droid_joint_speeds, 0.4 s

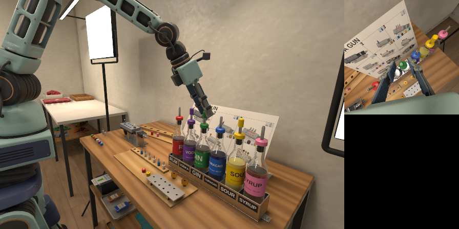R joints 33 22 -6 100 21 30 -31, 542 -349 292, 47 -19 -86, -38 -92 0, 40. Torso joints 447. Base. Camera 63 -734 422, 63 74 -24, 77 -64 1

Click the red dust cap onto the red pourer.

[-0.15, -0.07, -0.06, -0.12, -0.13, 0.18, 0.19, 0.71, 0.000, 0.000, 0.000, 0.000]
